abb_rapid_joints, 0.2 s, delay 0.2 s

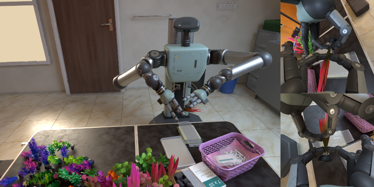R joints 63 50 -39 105 -82 5 148, 581 -150 128, 27 64 -72, 96 -23 15, 1, tips 0 -14 129, 23 90 138, 0 5 131, -23 90 139. L joints 101 31 -105 109 -18 -8 137, 581 -128 144, 37 -80 -47, -69 11 -72, 0, tips 0 14 129, 23 -92 138, 0 -4 130, -23 -92 138. Torso joints 357. Camera 1494 -405 673, -91 3 -42, 5 100 -3
T_ROB_R: MoveAbsJ [63.5,49.7,-38.6,104.6,-81.5,5.4,148.1], vmax, fine, tool0;
T_ROB_R: g_MoveTo 1.2;
T_ROB_R: Set_thumb [0.0,-13.9,129.3];
T_ROB_R: Set_index [23.0,90.1,138.1];
T_ROB_R: Set_middle [0.0,5.1,130.9];
T_ROB_R: Set_ring [-23.0,90.0,139.3];
T_ROB_L: MoveAbsJ [101.3,30.5,-104.8,109.2,-17.8,-8.2,137.1], vmax, fine, tool0;
T_ROB_L: g_MoveTo 0.2;
T_ROB_L: Set_thumb [0.0,13.5,128.7];
T_ROB_L: Set_index [23.0,-91.9,137.7];
T_ROB_L: Set_middle [0.0,-4.4,129.7];
T_ROB_L: Set_ring [-23.0,-91.9,137.7];
Set_torso [357.3];

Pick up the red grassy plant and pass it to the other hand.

T_ROB_R: g_MoveTo 5.6;
T_ROB_R: Set_thumb [0.0,-17.1,129.3];
T_ROB_R: Set_index [23.0,89.4,138.9];
T_ROB_R: Set_middle [0.0,8.0,131.2];
T_ROB_R: Set_ring [-23.0,90.0,139.4];
T_ROB_L: g_MoveTo 0.0;
T_ROB_L: Set_thumb [0.0,10.9,127.5];
T_ROB_L: Set_index [23.0,-87.3,140.2];
T_ROB_L: Set_middle [0.0,-2.2,129.1];
T_ROB_L: Set_ring [-23.0,-87.3,140.2];
